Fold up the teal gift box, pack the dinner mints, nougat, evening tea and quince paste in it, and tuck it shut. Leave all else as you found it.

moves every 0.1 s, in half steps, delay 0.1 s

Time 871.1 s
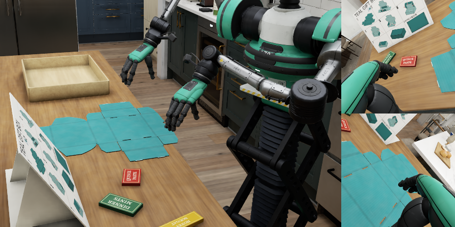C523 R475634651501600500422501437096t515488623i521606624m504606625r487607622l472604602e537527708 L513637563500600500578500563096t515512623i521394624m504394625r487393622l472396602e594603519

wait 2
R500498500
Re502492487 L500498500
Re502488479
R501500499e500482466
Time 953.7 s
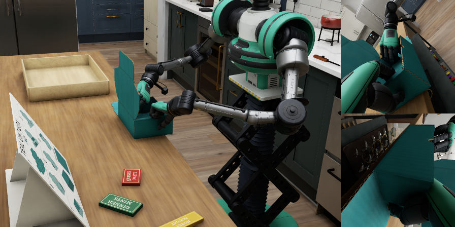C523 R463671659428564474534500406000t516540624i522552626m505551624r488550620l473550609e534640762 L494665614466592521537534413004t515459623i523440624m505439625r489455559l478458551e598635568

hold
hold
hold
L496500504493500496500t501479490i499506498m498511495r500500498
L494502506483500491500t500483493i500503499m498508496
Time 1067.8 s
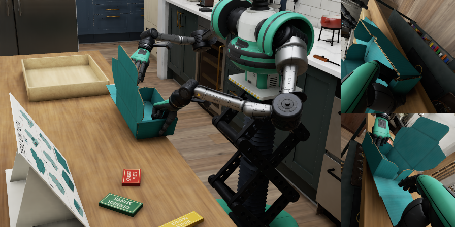C523 R471648693482596477487474404096t515488623i521605624m504606625r487606621l472604602e541625782 L495670613464592483538497408005t514466625i524444625m506447624r490456557l478458551e594629564

hold
hold
hold
Lm500502499
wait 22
L500500500499500499500
L500500500494500497500
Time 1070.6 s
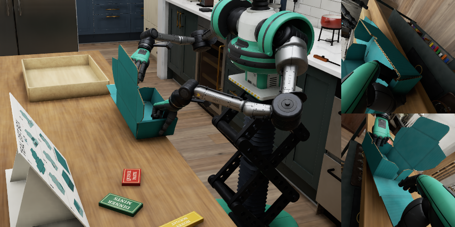C523 R471648693482596477487474404096t515488623i521605624m504606625r487606621l472604602e541625782 L495670613464592483538497408006t514466625i524444625m506446625r490456557l478458551e594629564

L499500501492500494500
L499500501490500493500
L499500501490498493500
L499500501490498493500
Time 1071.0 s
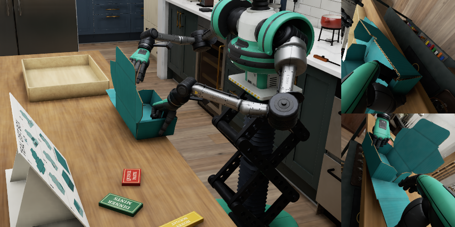C523 R471648693482596477487474404096t515488623i521605624m504606625r487606621l472604602e541625782 L494670613469592476538489408006t514466625i524444625m506446624r490456557l478458551e590629565

L499500501490500493500
L499500504490500493500
L499500504490500493500
L499500501490500493500
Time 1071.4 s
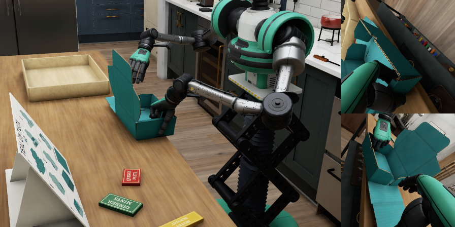C523 R471648693482596477487474404096t515488623i521605624m504606625r487606621l472604602e541625782 L494670614475592469538480410006t514466625i524444625m506446624r490456557l478458551e585629566

L499500501492500494500
L500498503494500494500
hold
L500498500
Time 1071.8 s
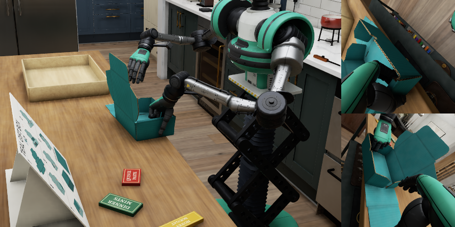C523 R471648693482596477487474404096t515488623i521605624m504606625r487606621l472604602e541625782 L494670614479591464536473411006t514466625i524444625m506446624r490456557l478458551e582629567

hold
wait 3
L501500499
hold
hold
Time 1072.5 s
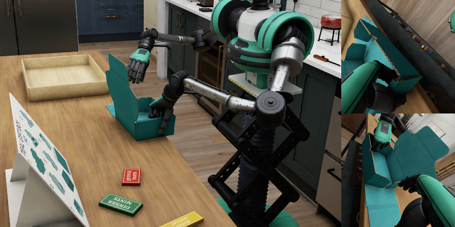C523 R471648693482596477487474404096t515488623i521605624m504606625r487606621l472604602e541625782 L494670614479591464536473411006t514466625i524444625m506446625r490456557l478458551e583629567

hold
hold
hold
hold
hold
hold
hold
hold
hold
hold
hold
hold
hold
hold
hold
hold
hold
hold
hold
hold
Lt501483495
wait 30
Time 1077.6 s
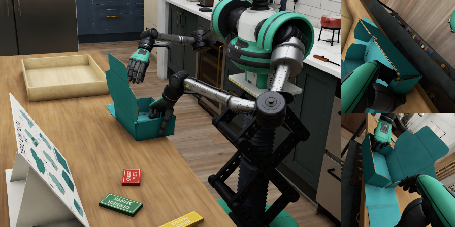C523 R471648693482596477487474404096t515488623i521605624m504606625r487606621l472604602e541625782 L494670614479591464536473411006t515466625i524444625m506446625r490456557l478458551e583629567

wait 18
R499500490501494504500t500506501i500496501m500498500r500497500l500499501
R497502477503486509500t500513502i500488501m500493500r500492500l500495503
R493504462506476514500t500517501i500484501m500488500r500487500l500492504
R491506450507466521500t500514500i500487500m500488500r500487500l501492504
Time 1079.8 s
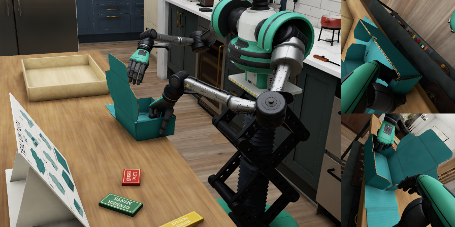C523 R470649688479595477498476403080t515500624i521593625m504599625r487598621l472599605e537626778 L494670614479591464536473411006t515466625i524444625m506446625r490456557l478458551e583629567

R491506445507462524500t500512500i500488500m500488500r500487500l501492504
R492506443507462524500t500508500i500487500m500488500r500487500l500492503
R492506443508462526500t500509500i500495500m500488500r500488500l500490502
R491506445508462526500i500495500m500490500r500495500l500488501
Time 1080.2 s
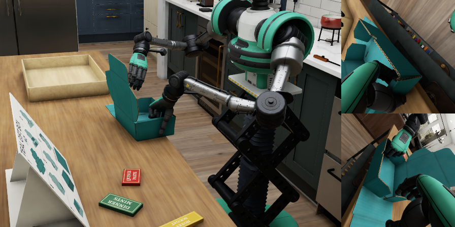C523 R468650676468591475530484406052t515514624i521579625m504583625r487581621l473588609e528630768 L494670614479591464536473411006t515466625i524444625m506446625r490456557l478458551e583629567

R491506445507462524500m500495500r500496500l500495500
R491506448505464523500i500498500m500500499l500496500
R493504459504472518500t501510499i500494500m500498500
R495504472504482513500t500503500i500497500m500496500r500497500l500496500
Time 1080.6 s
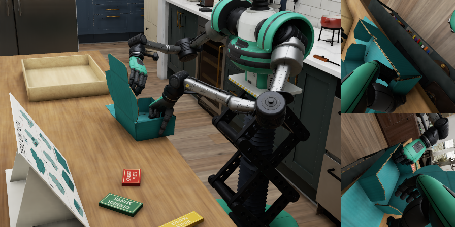C523 R466651665461587470555495416042t515519624i521575625m504578625r487577621l473580609e521631758 L494671614479591464536473411006t515466625i524444625m506446625r490456557l478458551e583629567

R496508484500492508500i500498500r500497500l500497500
R494516491497498506500t500501500i500498500m500499500l500497500
R492530494496500507500t500507499i500495499
R487538490494500508500t500502500i500499500m500499500r500497500l500497500
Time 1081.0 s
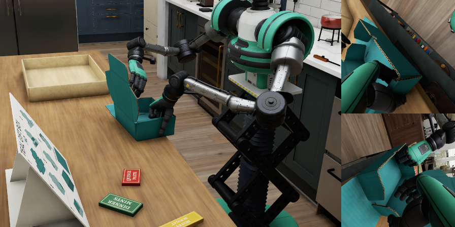C523 R464655662457584467558498419034t515524624i521571625m504575625r487574621l473576609e521633756 L494670614479591464536473411006t515466625i524444625m506446625r490456557l478458551e583629567

R485544487494500508500t501511498i500494499m500495499r500494500l500494500
R482544487494500508500t500501501i500497501m500496501r500496500l500497500
R480542486m500496501r500497500l500496500
R480536486t499496501i500501500m500499500
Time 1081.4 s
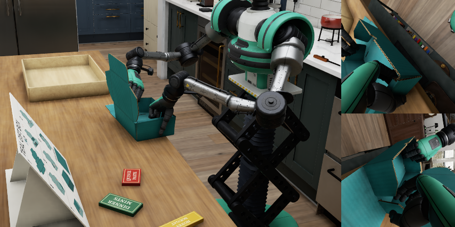C523 R460665659453581464558498419026t515528624i521567626m504570626r487569621l473572609e523636753 L494670614479591464536473411006t515466625i524444625m506446625r490456557l478458551e583629567

R485526487499500501500t501511497i500493498m500496498
R489520491t500502500i500496500m500497500r500498500l500498500
Rt500502501m500496501r500495500l500495500
Rt499499502i500498501m500497501
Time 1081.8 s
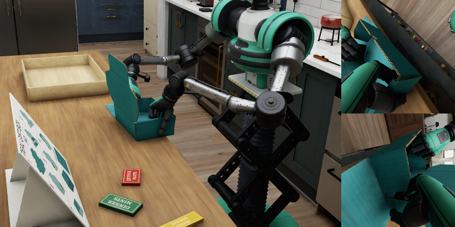C523 R457669657453580464558497419019t515531624i521563625m504567625r487566621l473568610e522637750 L494670614479591464536473411006t515466625i524444625m506446625r490456557l478458551e583629567

Rt500502500i500495500m500495500r500495500l500495500
R500500500t500505500i500494500m500494500r500495500l500494500
Rt500505500i500494500m500495500r500495500l500494500
Rt500504500i500494500m500494500r500495500l500494500
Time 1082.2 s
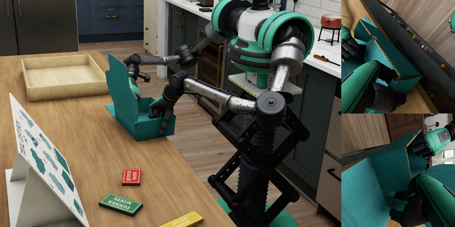C523 R457669657453580464558498419009t515535625i521557626m504560626r487560621l473560610e522637750 L494670614479591464536473411006t515466625i524444625m506446625r490456557l478458551e583629567

Rt500505500i500494500m500494500r500495500l500494500
Rt500505500i500495500m500494500r500495500l500494500
Rt500505500m500494500r500495500
Rt501512495i499492497m500497498r500493499l500495499
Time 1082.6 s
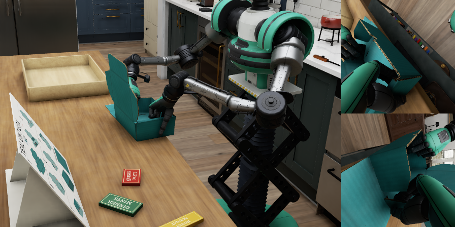C523 R457669657453580464558498419001t515537625i521552626m504554626r487554622l473554610e522637750 L494670614479591464536473411006t515466625i524444625m506446625r490456557l478458551e583629567

Rt503525488i499486493m500495496r501496498l500498499
Rt505535481i498482491m501493495r501494498l501497499
Rt504533482i498482491
Rt504533483i497480491m501492496r501495498
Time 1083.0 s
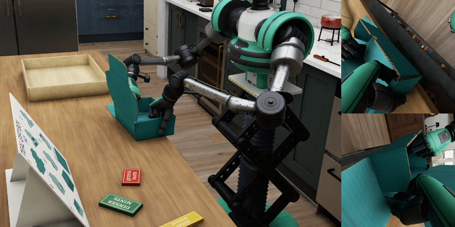C523 R457669657453580464559498419000t516540624i523552626m505553625r487553622l473553609e522637750 L494670614479591464536473411006t515466625i524444625m506446625r490456557l478458551e582629567

Rm500492496r501494498
Ri497479490
hold
Rt503529485i499481491m500493496 Lt499485495i498508497m500501500
R500500503499504501500t502522491i498486494m500496498r501495498 L503500497499502501500t499487496i498506498m499500500
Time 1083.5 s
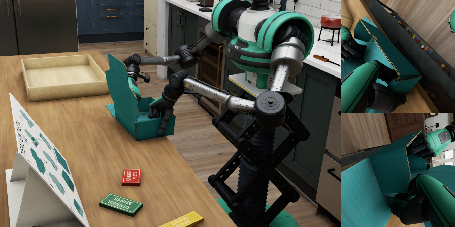C523 R458669656453580463559498419000t516540624i521552626m504553625r487552622l473552609e522637750 L494670614479591464536473411006t515466625i524444625m506446625r490456557l478458551e582629567

R503500506497508503500t501517493i499488495m500497499 Lt499488496i499505498
R506500509497512506500t501514495i500490496m500498499r501496498 L503500497500504500500t499490497
R507500510496514507500t501512496i500492497l502499499 L501498499500506500500i499504499m501500500
R508502509494514508500t501510496i500493497m500499499r501496498 L501498499501506501500t499491498r500501500l500500501
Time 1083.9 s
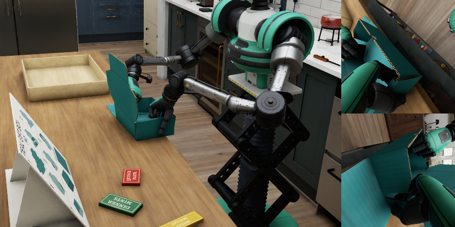C523 R459669657448578465554498416000t515539624i520551626m504553625r487553622l472553610e526638753 L494670614478591464534473410006t514466625i524444625m506445625r490456556l478458551e582629567

R511502509496516510500t501509497i500494498m500499500r501496498 L504500499501506501500
R513502507496516510500t501509497i500495498l501500500 L503500497500506500500r500501501
R513500504496516510500t501508498i500496499m500499500r501496498 L501500499500506500500l501501501
R511500506496514510500i500497499l500500499 Lt500492498i500504499
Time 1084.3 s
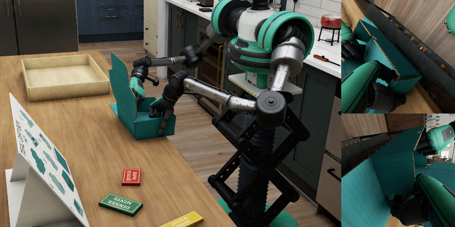C523 R461669659440573469545499411000t515538624i521551625m504554626r487554623l473554610e531640758 L494670614477591465530473408007t514466625i523443625m507445625r490456557l478458551e582628567

R513500504496514510500t501508498m500500499l499500500 L503502500501504501500r500501501l501500501
R511500503496510507500r500496498 L503500500
R507500501497506506500t501508498 L501500499500502500500t500494498i499503499l500500501
Lt500498500i500501500l500501500
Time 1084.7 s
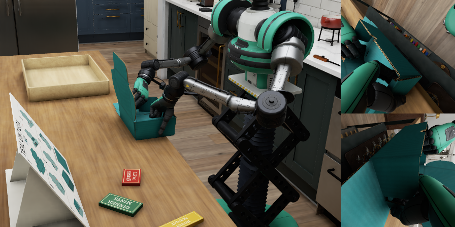C523 R463669660433569472537499407000t515537625i522551626m504554625r487554622l473554610e535641760 L495670614475591467527473408007t514466625i524443625m507445625r490457558l479459552e583628567

Rt501507498m500498500l501499499 Lt500501500i500499500m500499500r500500499
Lt500501500i500498500m500498500l500500499
Lt500501500i500498500m500497500
Ri499498499l500501500 Lt500502500i500497500m500497500
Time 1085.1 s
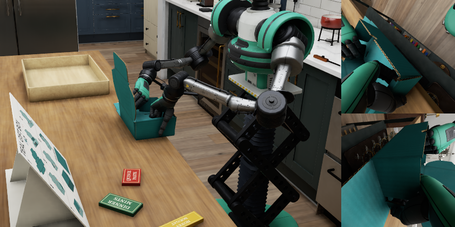C523 R463669660432568473537499407000t515537625i521551626m504554625r487554622l473554609e536641760 L495670614475591467527473407011t514468626i524441626m507443625r490457558l478460552e583628567

Lt500505499i500495500m500495500r500501501l501500501
Lt500504499i500494500r500502504l501502503
Lt501501499i500495500m500497500l501501505
Lt501498500r500503506
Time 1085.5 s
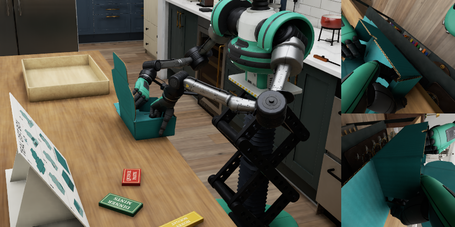C523 R463669660432568473537499407000t515537625i521551625m504554625r487554622l473555609e536641760 L495670614475591466527473408019t514472625i524437625m507438625r490458560l479461554e583628567

L500500500r500502508l500500502
L500492497503492497500l500500502
L499482496507484496500r500500505
L499472496513484496500r500500503l500500502
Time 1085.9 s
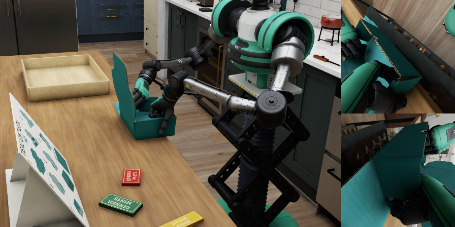C523 R463669660432568473537499407000t515537625i521551625m504554625r487554622l473555609e536641760 L495669613478592467530474408019t515470625i524434625m507437625r490460568l479461558e583628567

L499470496517486497500i500502500r500500501
L500474494521492499500i500503500m499501500r500500499
L501482493525496500500r500500498
L501490493528498503500t500499499r500500497
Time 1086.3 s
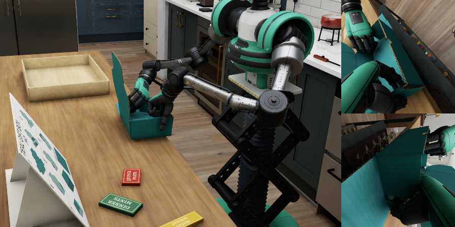C523 R463669660432568473537499407000t515537625i521552626m504553625r487553622l473555609e536641760 L495664613482596478537486408020t515470625i524436626m506436626r490460569l478461559e585627565

L501498496528500506500m500502499
R501500501500502500500 L500506497521500504500i500502499r500500498
L500512497t500498499m500503499
R500498500 L500510500503500500500i500501500
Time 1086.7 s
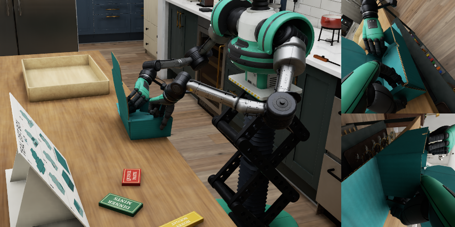C523 R463669660432568473536499407000t515537625i521552626m504553625r487553622l473555609e536642760 L495664612479598495538504408019t515470624i524437625m506436625r490460567l478461559e590629565

Lt501496499
Lt501494499i500502500r500500497l501500498
hold
Lm500502499r500500497l501500497
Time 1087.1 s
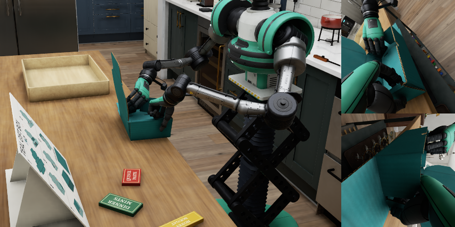C523 R463669660432568473536499407000t515537625i521552626m504553625r487553622l473555609e536642760 L495665612479598496538504408015t515468624i524438625m506437625r490460565l479461558e590629565

Lm500503499r500500497
Li499502499r500500497l500500498
Lr500499498l500499498
Lr500499498
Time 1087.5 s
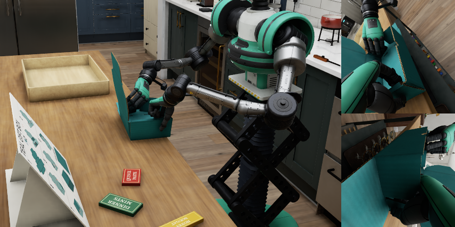C523 R463669660432568473536499407000t515538625i521552626m504553625r487553622l473555609e536642760 L495665612479598496538504408014t515468624i523439625m506438625r490460561l479460554e590629565

Rt502507498m500499499r501498499l499500500
Rt503511496i500495498m501498498
Rt503521491i499490496m501495497r501497498 Lr500499499
Rt504531485i499483493m501492496r501495498l500499500
R501502501499500501500t505533482i498481491m500491495r501495497
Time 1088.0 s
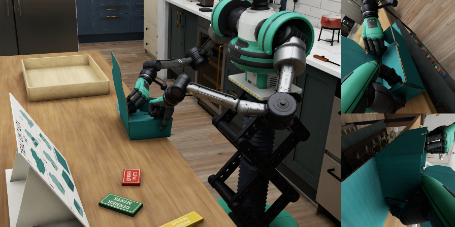C523 R463669660432568473536499407000t516540624i520552626m504553625r488553621l472555609e536642760 L495665613479598496538504408014t515467624i523439625m506438625r490459560l479460554e590629565

R501502501497500506500t505532483
R501502501497500508500i502479490l500499500 Lt500498500i500501500r500499499
R504506501499500507500r500496498
R504506501499500507500t503531484l500499500 Lm500503499
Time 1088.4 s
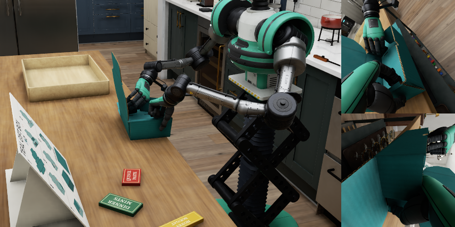C523 R463669660429565472536499407000t517541624i521552626m503553624r488552621l473554609e537642761 L495665613479598496538504408013t515467624i523439625m506438625r490458559l479460554e590629565

R504506501499500507500 Lt500497499i500502500
hold
R501508501
Lm500503499
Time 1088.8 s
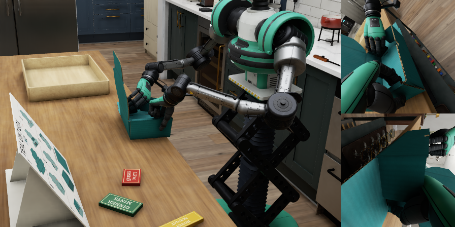C523 R463669660428563472536500407000t516541624i520552626m503553624r488552621l473553609e538642761 L495665613479598496538504408012t514466624i523440625m506438625r490458559l479460554e590629565

hold
hold
R501508501500500500500
R500508500501500496500
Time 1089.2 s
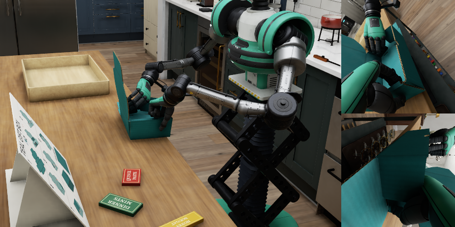C523 R463669660429564472536499407000t516541624i520552626m503553624r488552621l473553609e537642761 L495665613479598496538504408012t514466623i523440625m506439625r490458559l479460554e590629565

R500508500503502492500
R500508500502502490500
R500508500502500490500
R499508501502500490500
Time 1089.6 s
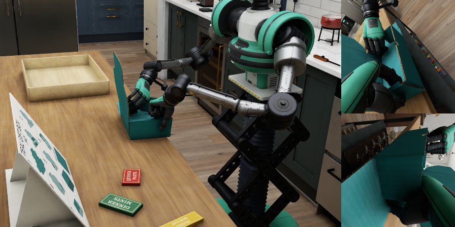C523 R463669660432568473536499407000t516541624i520552626m503552624r488552620l473553609e536642760 L495665613479598496538504408012t514466623i523440625m506438625r490458559l479460554e590629565

R499508501501500493500 L500500500
Rt502531484r500498499l500499500
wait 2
L501500499500504500500t501490497i499505498m500507497r499500501
L501500499500508500500t503479492i498511496m499512495r499500500
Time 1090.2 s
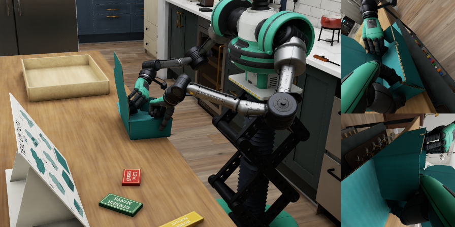C523 R463669660434571473536498407000t516541624i520552626m503552624r487552620l473553609e535641760 L495665613479598496538504407011t514466623i523440625m506439625r490458559l479460554e590629565

L500500497500510500500t504471487i498515494m499516493r500500499l500499499
L499500499500510500500m499514493r500499498l500499498
L499500499500506500500i498514494m499515493r500499498
L500500500r500499498l500499498
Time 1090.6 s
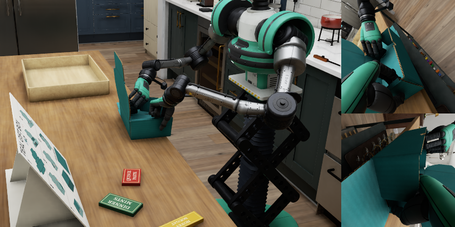C523 R463670660434571473536498407000t516541624i520552626m503552624r487552620l473552609e535641760 L495665612478598497531504405004t515461622i523443624m506442624r490458558l478459553e589629565

hold
Lt503474488
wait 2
L500506500t502480491i498510496m501511495
Rm501492496l500498499 L500512500497500500500t501484494i498508497m502509496
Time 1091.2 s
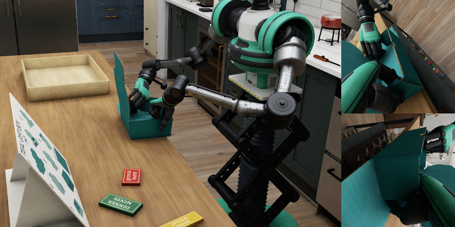C523 R463670660434571473536498407000t516541624i520552626m503552624r487552620l473552609e535641760 L495665612478598497531504405003t515461623i523443624m504442624r490457556l478458551e589629565

L500516500t501487495m501507496
L500522500497500497500t500489497i499507498m500507497
L499530499497500497500t500491497i500506498
L500534497t501491497i500505498m500505498
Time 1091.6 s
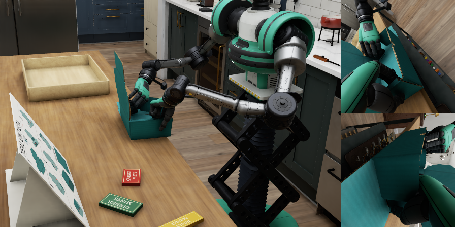C523 R463670660434571473536498407000t516541624i520552626m503552624r487552620l472552609e535641760 L495666612478597496531503405004t514462623i523443624m505442624r490457556l478458551e589629565

L501540496t503489496i500503499m500504499
Rt502530484i499478489r501498500 L503544494497500494500m500503499
L501550493t502489497
L503552492t502490497
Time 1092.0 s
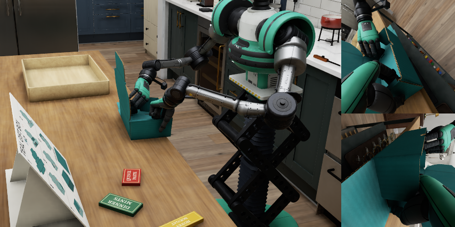C523 R464670660434570473536498407000t515541624i520552626m503552624r488553621l472552609e535641760 L495667613476597494531502405005t514464623i523444624m506443623r490457554l478458551e589629565

L503552492i499502500
hold
L506552492
hold
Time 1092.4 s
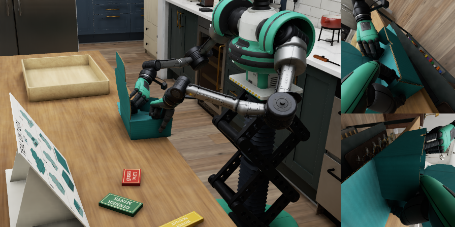C523 R464670660434570473536498407000t515540624i520552626m503552624r488553621l472552609e535641760 L494667613475597494530502405005t515464623i523444624m506444623r490457554l478458551e589629565

hold
hold
L504540493t503481493i499506497m500506498l501501501
L504530493t504471487i498511495m500511495
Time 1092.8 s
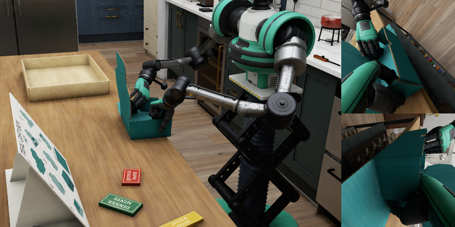C523 R464670660434570473536498407000t515540624i520552626m503552624r488553621l472552609e535641760 L495667613476597493530501405005t514464623i522444624m506444623r490457554l478458551e589629565

L503520494503500492500t505469485i498512494m500512494
L503508494504500493500t505469485i498513495m499513494
Rt501530485r500497499 L501498496l500499500
L500492497504498496500t504476490i499510496m499510495r500500501
